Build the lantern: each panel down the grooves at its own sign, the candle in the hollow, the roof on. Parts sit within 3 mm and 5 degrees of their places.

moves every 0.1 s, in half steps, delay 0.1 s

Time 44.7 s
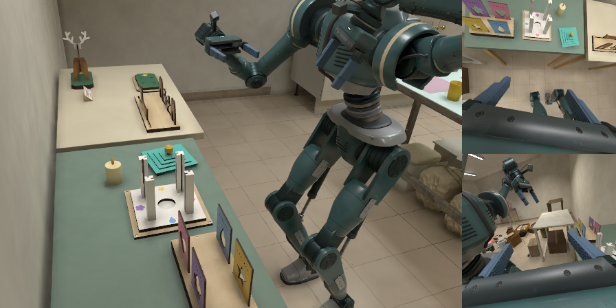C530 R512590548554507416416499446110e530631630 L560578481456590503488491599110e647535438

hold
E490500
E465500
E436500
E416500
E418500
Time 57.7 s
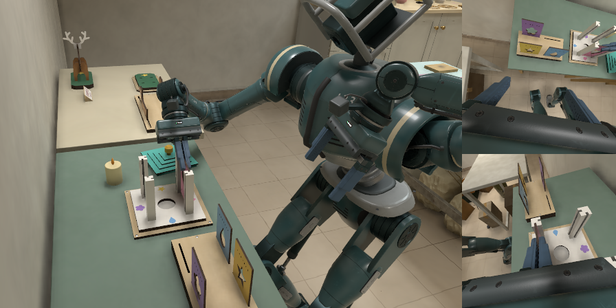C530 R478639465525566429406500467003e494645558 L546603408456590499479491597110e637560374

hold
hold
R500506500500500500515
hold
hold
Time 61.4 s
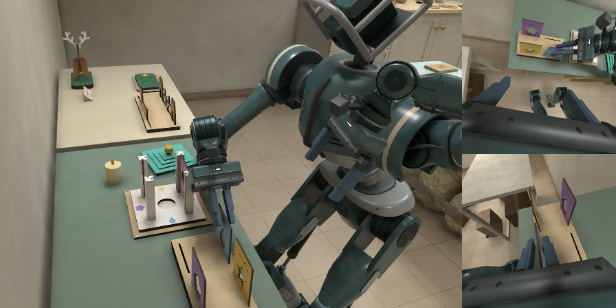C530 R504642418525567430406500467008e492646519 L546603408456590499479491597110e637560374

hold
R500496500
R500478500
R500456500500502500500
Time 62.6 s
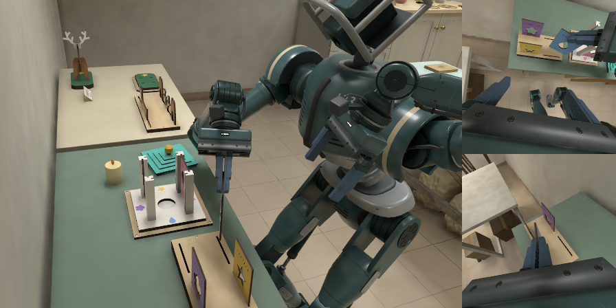C530 R501620418498566425400500503003e488637511 L546603408456590499479491597110e637560374

R480456513500538500500e485458481
R479458517500538500500e476448491
R475460522500538500500e471442498
R470464525500538500500e472440503
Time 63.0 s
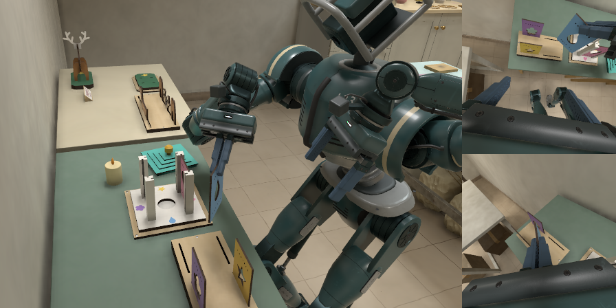C530 R497611422477566429405500530003e485629507 L546603408456590499479491597110e637560374

R467468528500538500500e476440506
R466474532500538500500e475442514
R463482535501538498500e479448517
R461488537501538498500e482452518
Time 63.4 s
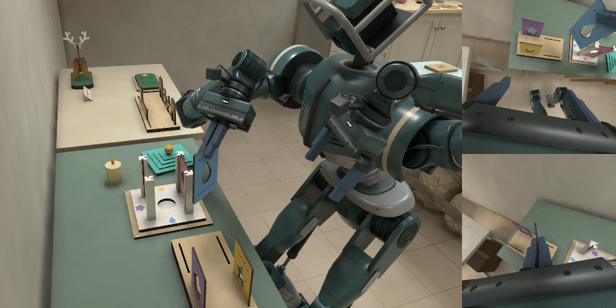C530 R490605428459566438417500555003e479617509 L546603408456590499479491597110e637560374

R461492537500538500500e484454520
R462496539500538500500e485456523
R462500539500538500500e488458521
R462500539500538500500e491462518
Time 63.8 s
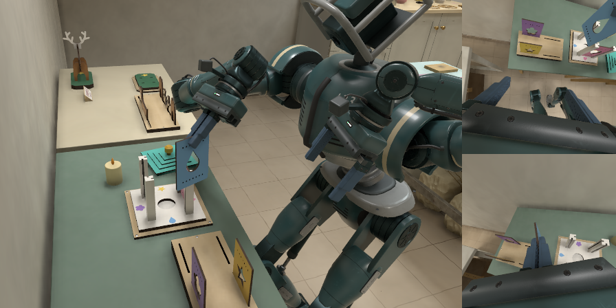C530 R482604436444567451435500576003e476608513 L546603408456590499479491597110e637560374

R462500539502538501500e490462520
R459500540500538500500e491458524
R461502541500534500500e492458527
R463504542501528498500e492466535
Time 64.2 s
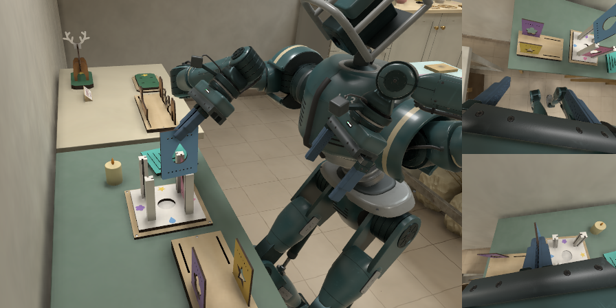C530 R473604445431566470460500592003e473597519 L546603408456590499479491597110e637560374

R470510533501516498500e493474540
R477516523e495478540
R486514513e498482529
R496508505e500484515
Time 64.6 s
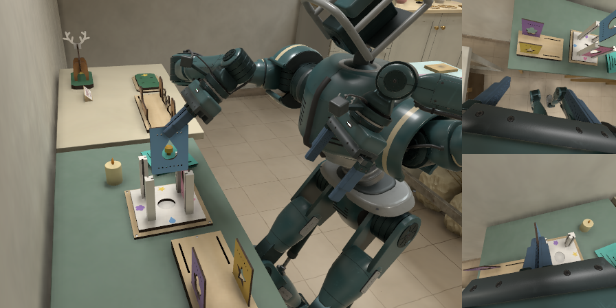C530 R468606450430567475467500594003e472593525 L546603408456590499479491597110e637560373

hold
hold
hold
R501502498
R501506498502500501500e499492502
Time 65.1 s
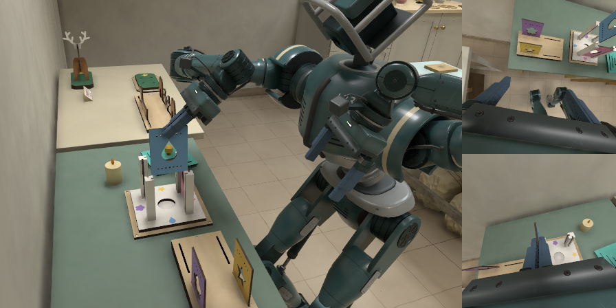C530 R468607450430567475467500594003e472591527 L546603408456590499479491597110e637560374

R501514498e501486504
R500520500e500490508
R500534500e499496512
R500548500e498494514
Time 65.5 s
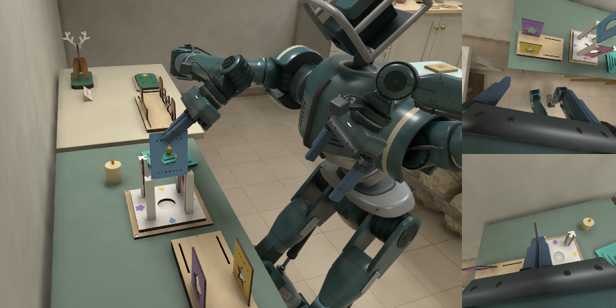C530 R468610450430567476467499594003e472590528 L546603408456590499479491597110e637561374

R500572500e501490513
R500586500e500508508
R499590502
R500582500
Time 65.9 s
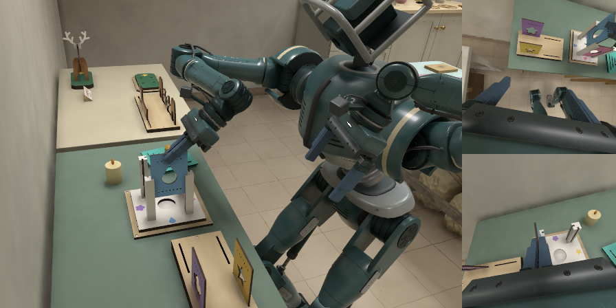C530 R468627450430567476467499594003e472591530 L546603408456590499479491597110e637561374

R500564500
R500548500
R500530500
R500518500
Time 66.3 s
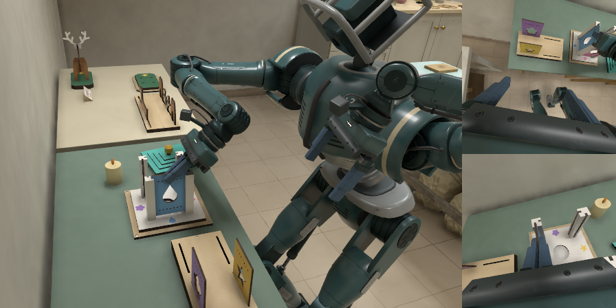C530 R468638450430567476467499594003e472597530 L546603408456590499479491597110e637561374

R500508500
hold
hold
R500504500500500500515
hold
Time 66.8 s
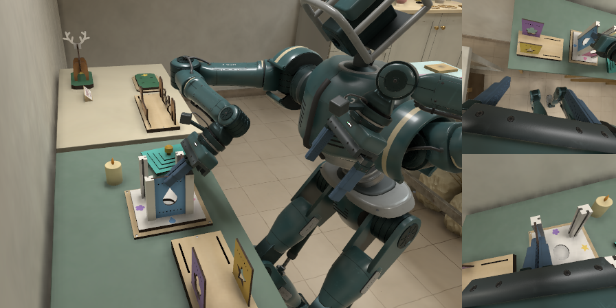C530 R468639450429566476467499594003e472598530 L546603408456590499479491597110e637561374

hold
hold
hold
hold
R501484498500496500512
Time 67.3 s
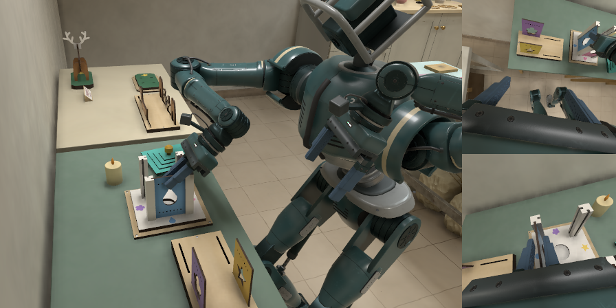C530 R468639450429567476467499594018e472598530 L546603408456590499479491597110e637561374

R501456496500492500500
R504440487500484500500
R510448474500474500500
R513466460500466500500e499478512
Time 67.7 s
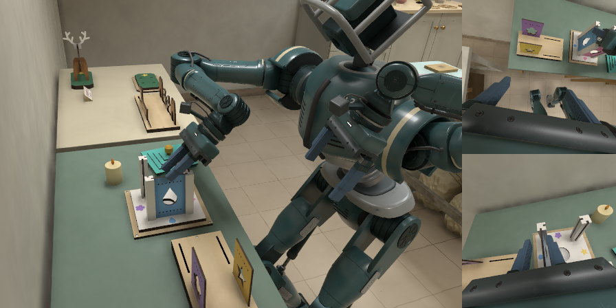C530 R468631448432567470459499591030e472595532 L546603408456590499479491597110e637561374

R516482451498462499500e501486504
R518494445498462499500
R518504445500462500500
R518502445499462502500
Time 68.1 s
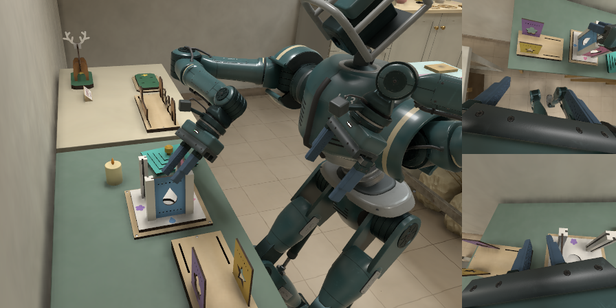C530 R472628436444567451434500575030e472592532 L546603408456590499479491597110e637560374

R520504445498462499500
R520504445498462499500
R520502445498462499500
R520502445500462500500e500502485
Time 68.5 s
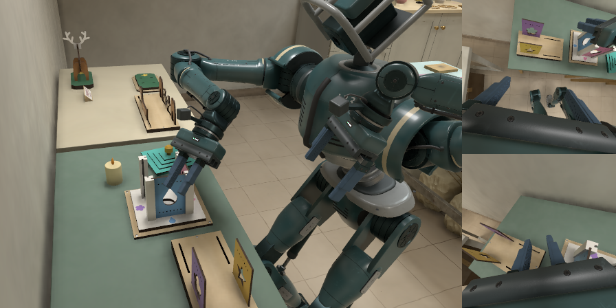C530 R475628426457566438418500557030e472594531 L546603408456590499479491597110e637560374

R522504446500462500500e501498484 Le500500500
R521504448500462500500e502500480
R521506450500462500500e504504480
R519500447498462501500e503500474
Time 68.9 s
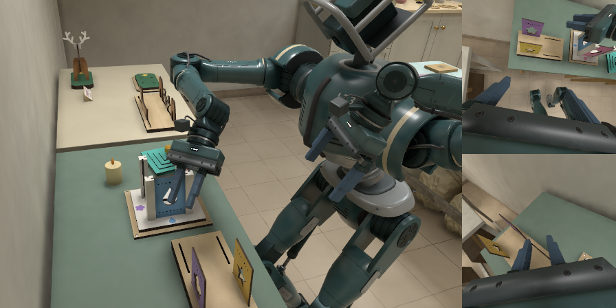C530 R480629413478566428404500529030e472594526 L546602408456590499479491597110e637560374

R521506450498462499500e504502472 Le500502500
R521500448498462499500
R521504450500462500500
R521502450499462502500
